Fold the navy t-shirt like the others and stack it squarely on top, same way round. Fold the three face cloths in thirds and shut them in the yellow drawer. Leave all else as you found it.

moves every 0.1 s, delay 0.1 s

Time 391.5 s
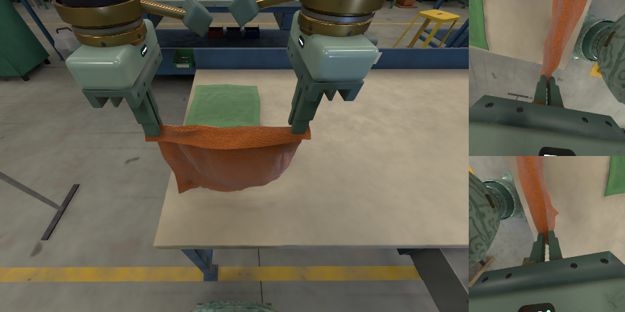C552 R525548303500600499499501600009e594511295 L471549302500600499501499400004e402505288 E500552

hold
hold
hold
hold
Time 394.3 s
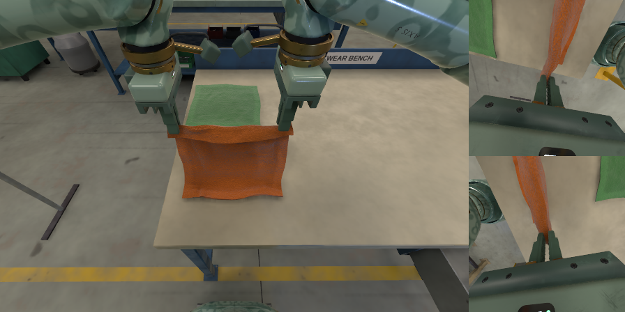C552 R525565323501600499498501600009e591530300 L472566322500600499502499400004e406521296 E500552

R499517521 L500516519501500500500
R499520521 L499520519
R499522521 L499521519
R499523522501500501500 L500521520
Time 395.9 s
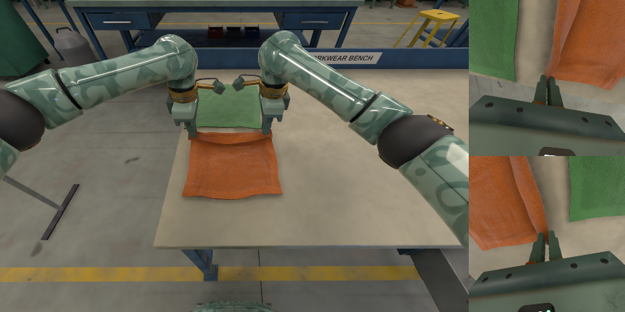C552 R525599353500600500498501600009e575556302 L472597349501600500502500400004e417544301 E500552

hold
hold
R500499490 L500499493500501500500
R500499480 L500498486
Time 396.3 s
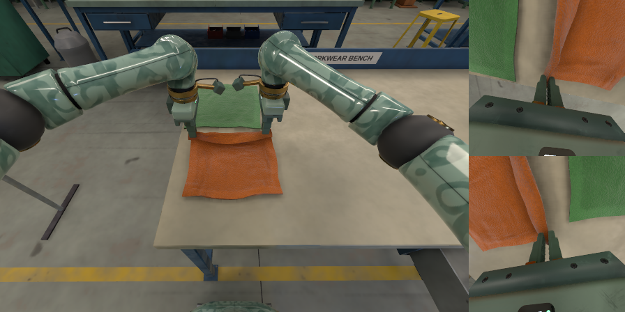C552 R525599352500600500498500600009e576556302 L471597349501600500502500400004e416544301 E500552

R501499476 L501498483
R501498476 L501499483499500501500
R501500477500500500500 L501500484
R501501479 L500500485
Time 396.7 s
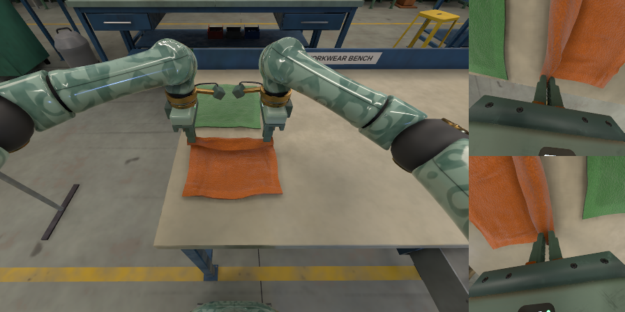C552 R525598342500600501498499600009e583557300 L472597342500600500501500400004e413543300 E500552

R501501480e510505495 L500501484
R501501481 L501502486
R501504489 L501504492
R500508498 L500507499
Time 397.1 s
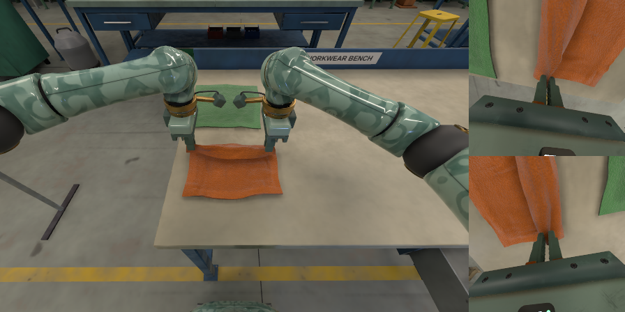C552 R526599335500600501498499600009e587558298 L472597337499600500501500400004e411543299 E500552

R500509502 L500509503
R500508503 L500509503
R500508503 L500508504
R499509505 L500508505e503510500
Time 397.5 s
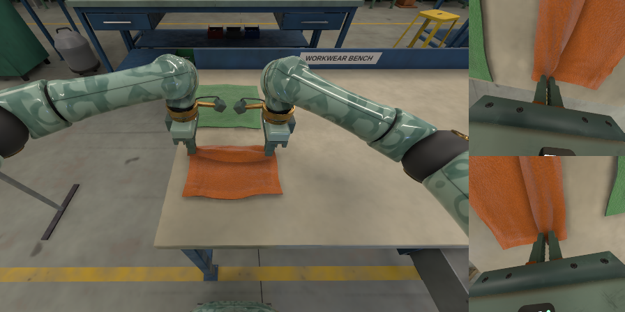C552 R526603335500600500498500600009e586561297 L472602337499600499501499400004e411546299 E500552

R499509506 L500508506
R500508506 L500508506
L500505503501500500500
hold
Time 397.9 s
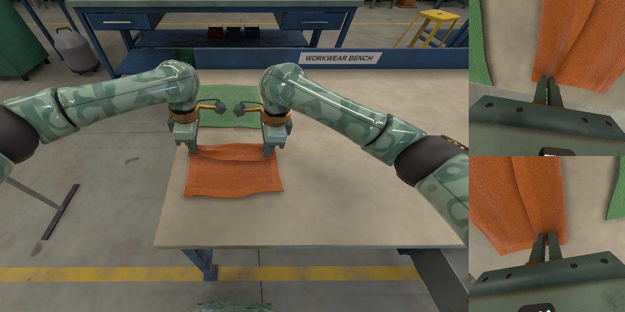C552 R526607338500600500498500600009e584563297 L472605340499600499501499400004e413549299 E500552

hold
R500500500
hold
hold
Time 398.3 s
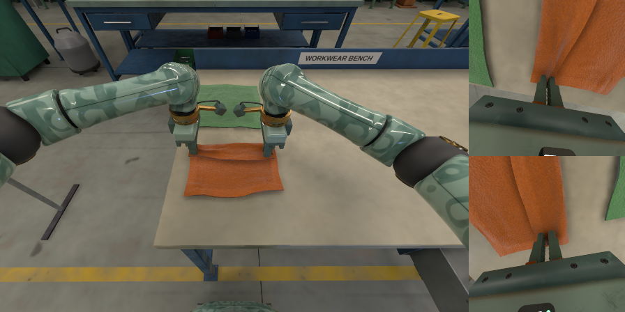C552 R526607338500600500498500600009e584563297 L472605340499600500501500400004e413549299 E500552

R500499499 L500499500
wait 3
R500502500 L500502500
R500504500 L501504500
L501504499
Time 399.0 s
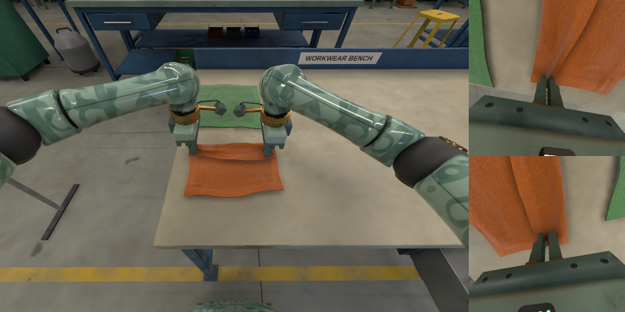C552 R526608338500600500498500600009e584564297 L472606340499600500501500400004e413550299 E500552

L500501499
hold
hold
R500500498500500500505 L500501498500500500510
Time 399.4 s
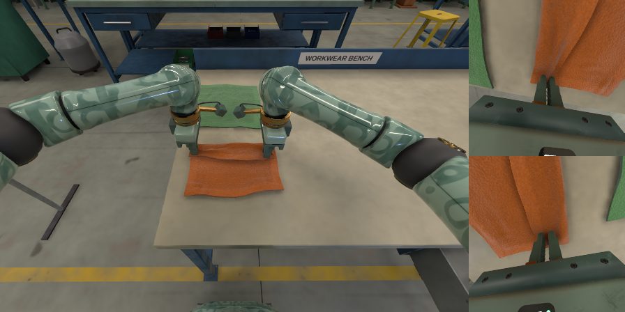C552 R526608338500600500498500600009e584564297 L472606340499600500501500400004e413550299 E500552

R500500497500500500509 L500501496500500500515
R500500497 L500500495
R500500497500500500504 L500500495499500500507
R500500497 L500501495
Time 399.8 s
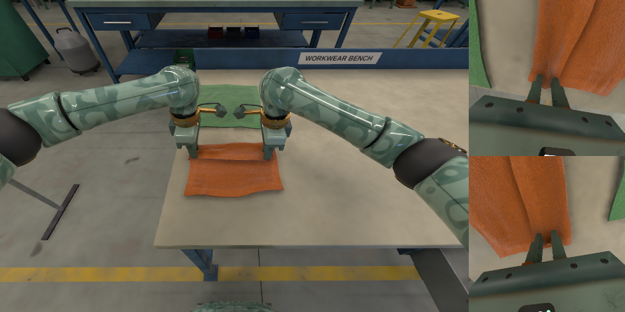C552 R525608337500600500498500600022e585564297 L472606339500600500501500400026e412550299 E500552

R500500497500500500504 L500501496500500500507
R500500497 L500500496
R501500497500500500505 L500500495500500500507
R501500497 L500500495
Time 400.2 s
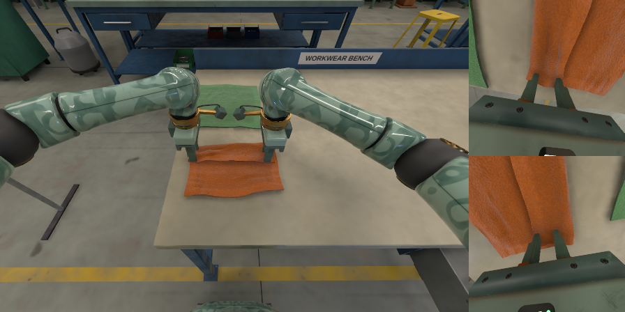C552 R525608336500600501498500600030e585564297 L472606337500600500501500400040e411550298 E500552

R500500497500500500504 L500501496500500500506
R500500497 L500501496
R500500497 L500500496
L499500497
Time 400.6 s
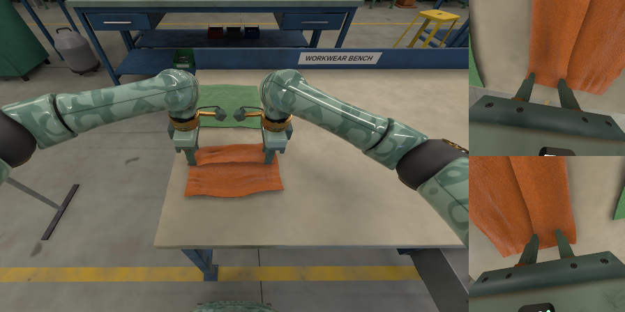C552 R526608335500600501498499600034e586564296 L472606336500600500501500400046e411550298 E500552

hold
hold
hold
R500495498500500500505 L500495498
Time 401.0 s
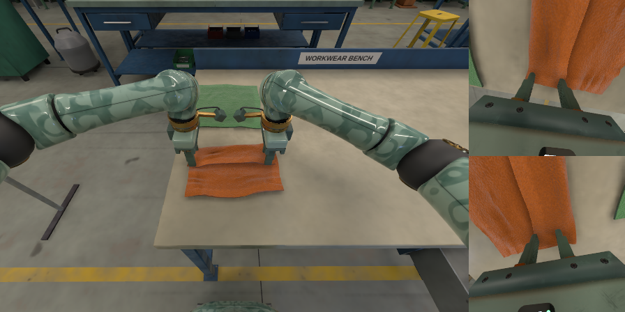C552 R526608335500600501498499600034e586564296 L472606335500600500501500400046e410550298 E500552

R500490497500500501510 L500490496500500500497
R500488496 L500488495
R500488494499501500500 L501488493
R502492486 L501492484
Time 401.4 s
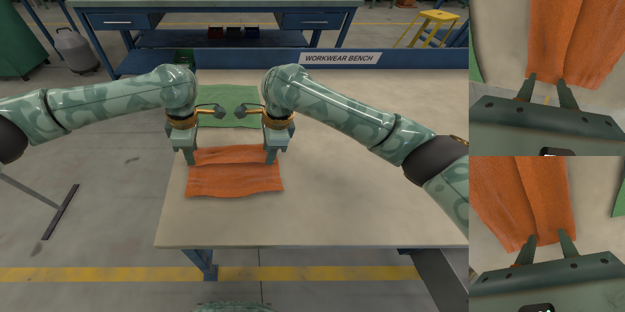C552 R526604334499600501498499600044e587562297 L472603334500600500501500400043e409547298 E500552

R503496477 L502496473
R503498473 L502498467
R503498473500499500497e511501494 L502498466
R503498473e510502495 L502498467
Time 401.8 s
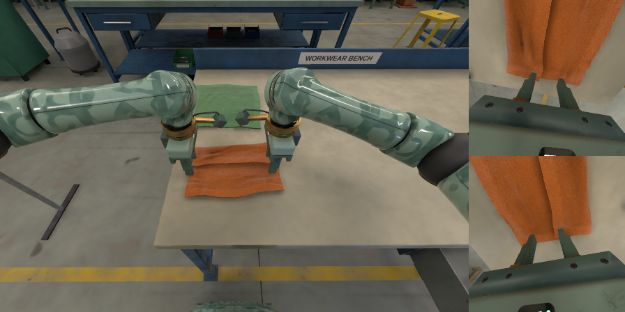C552 R527603323499600500499500600043e593560295 L473601321500600501501501400043e405545296 E500552

R503499474 L502498469
R502499484 L501498480499500500500
hold
L500500499
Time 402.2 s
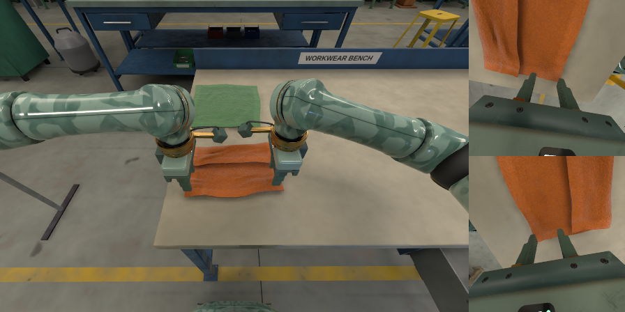C552 R528602316499600501499499600041e596560294 L473600312500600500501500400043e403544296 E500552

hold
R500500499
hold
hold
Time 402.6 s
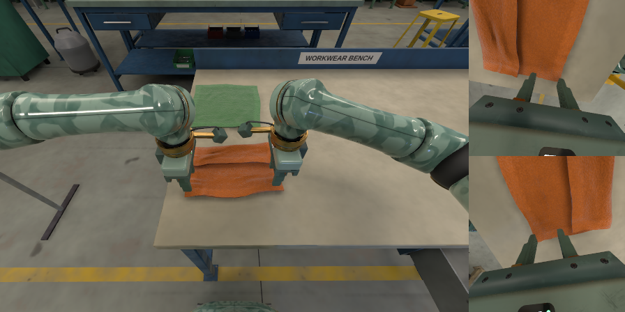C552 R527602316500600500498500600041e596560294 L473600312500600500501500400043e403544296 E500552

hold
R499500499500508500500 L501500499500492500500
R499500497500516500500 L502501497500484500500
R499501496500519500500 L502501497501481499500
R499501496500519500500 L502501496501481499500
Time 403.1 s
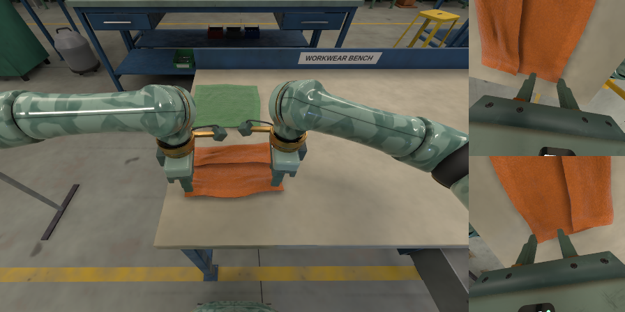C552 R527602315500600500514500599041e596558294 L474601311500600500517500401043e404543296 E500552

R499500497500519500500 L502501496500482500500
R499501497499519500500 L503501497500482500500
R499501497499519500500e500499500 L502501497500481500500
R499501497500518500500 L502500497500481500500
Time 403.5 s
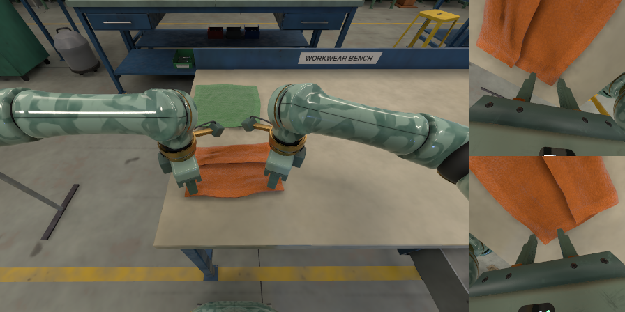C552 R527603314500600500542500591041e596556295 L475602310500600500544500410043e404541296 E500552

R499501496500518500500 L502500497500482500500
R499501496500519500503 L502501497501482500500
R499501497500519500500 L502501497501481500500
R499501497500518500500 L502501496500481500500
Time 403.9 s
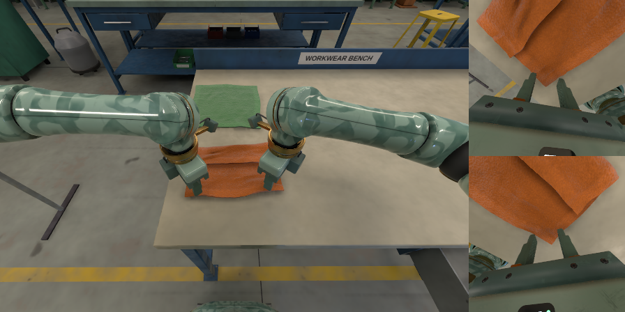C552 R526604313500600500566500575044e596555295 L476602309500600500567500426043e405539297 E500552

R499501496500518501500 L502501496500482500500e501500501
R499501496500518500500 L502501497500482500500
R499501497500519500500 L502501497500481500500
R499500497500519500500 L502501497500481500500
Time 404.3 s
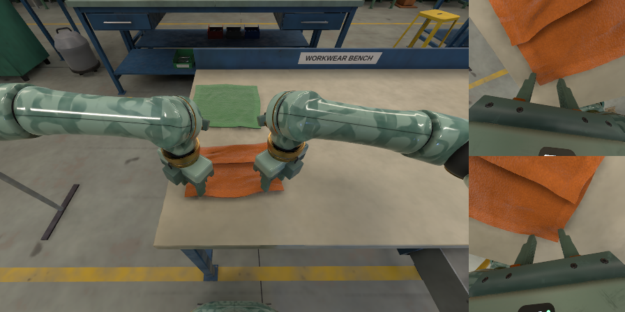C552 R526604311500600500582500557044e597553295 L477603308500600500584500445043e406538297 E500552

R499501496499518500500e500499500 L502501496501482499500
R499501496499518500500 L502501496501482499500
R499501497500519500500 L502501497500481500500
R499501497500519500500 L502501497500481500500
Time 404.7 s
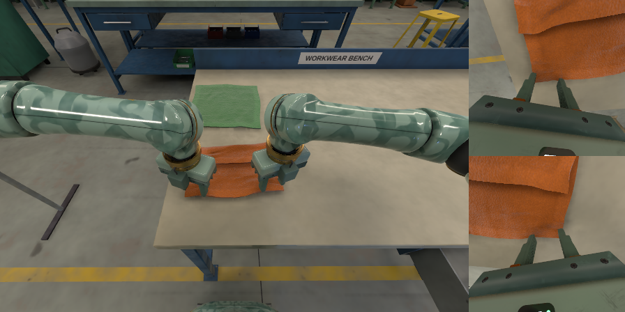C552 R525605310500600500596500528044e596551296 L478604306500600500597500474043e407536298 E500552

R499501496500518500500 L502501497500481500500
R499501496500517500500 L502500497500483500500
R499500498500511500500 L501500498500490500500
hold
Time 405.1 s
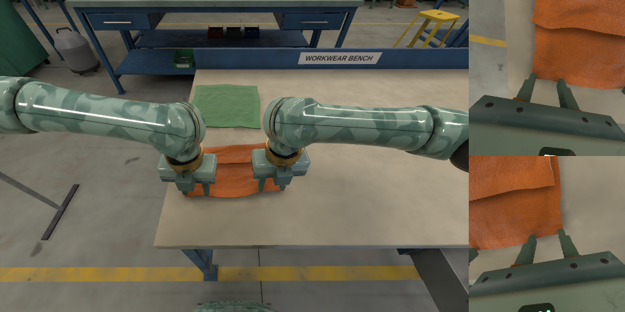C552 R525606309500600500600500502044e596550296 L479604305500600500600500500043e408534298 E500552

hold
L500499499500500500500
hold
hold
R500505501 L499505500
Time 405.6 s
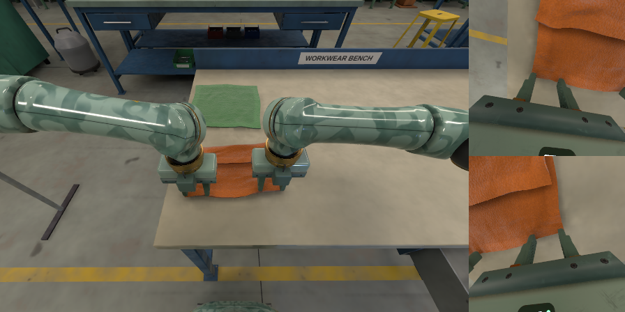C552 R525606309500600500600500501044e596550296 L479604305500600500600500502043e408534298 E500552

R500509503500499501500 L497509500
R500506502 L497507500
hold
hold
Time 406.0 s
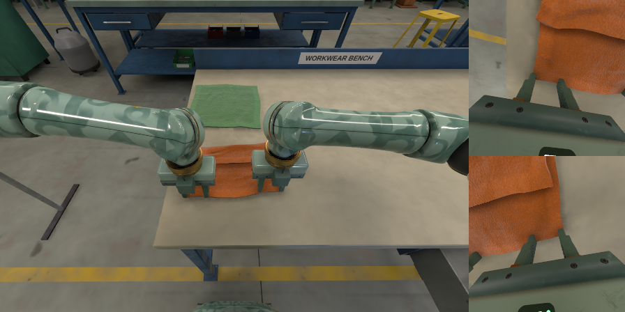C552 R525608310499600500600501502044e596552296 L478607305500600500600500502043e408536298 E500552

R500500499
R500501500 L500501500
R500502500 L500502500
R500503499 L500503499
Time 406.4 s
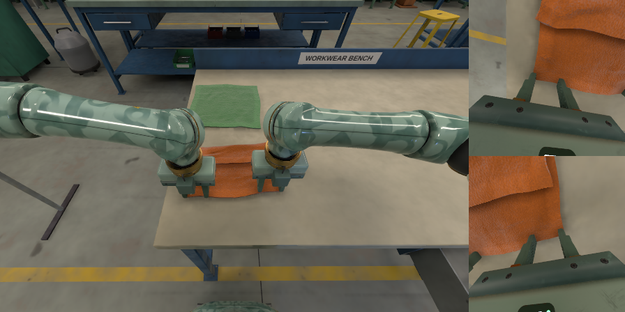C552 R525609310499600500600501502044e596552296 L478607305500600500600500502043e408536298 E500552

R500503499 L500503499
L500503499
R500503500 L500503499
L500503499500500500500
R500502499
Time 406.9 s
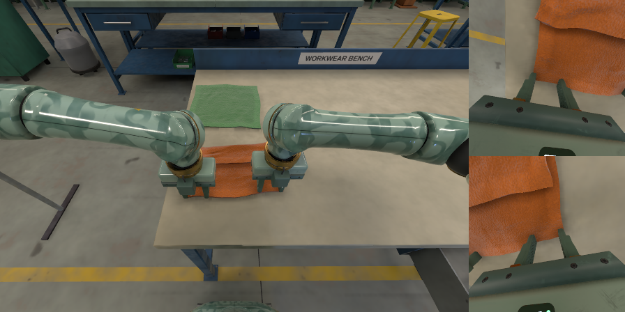C552 R525609310499600500600501502044e596553296 L478608306500600501600500502043e408537298 E500552

hold
R500502499500500500494 L500503499499500500496
R499503499 L501503499
R498503500500500500495 L502503500500500501494
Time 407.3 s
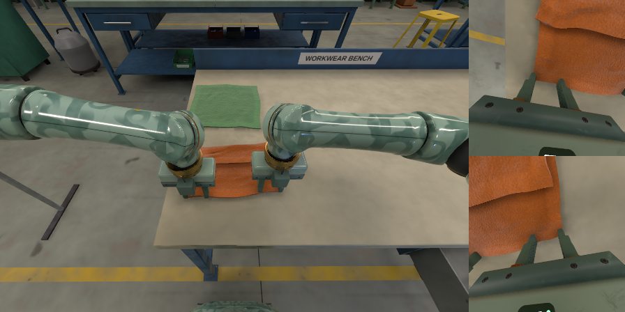C552 R525609310499600500600500502038e596552296 L478608306501600500600499502039e407537298 E500552

R498502500 L502503500
R498502500499500500494 L502502500500500501495
R497503499 L502503500
R497502499500500500494 L502503500499500500494
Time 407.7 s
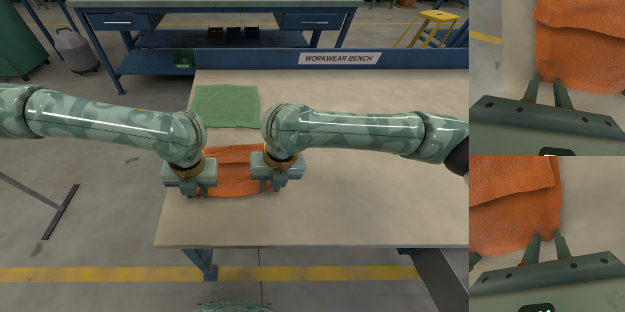C552 R524609310499600500600501502028e595552297 L479608306500600501600500502028e409537299 E500552

R497502499 L502502499
R498503500500500500494 L502503499500500500495
R498503500 L502503499
R498502500499500500495 L502503499500500501494
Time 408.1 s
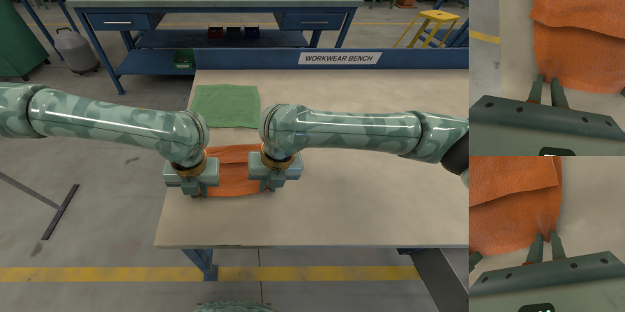C552 R523609310499600501600501502016e594552297 L480608306500600501600500502017e410537299 E500552

R497502499 L502503500
R498503499500500500494 L502503500499500500494
R498503499500500500494 L502503500499500500494
R498502500 L502502499
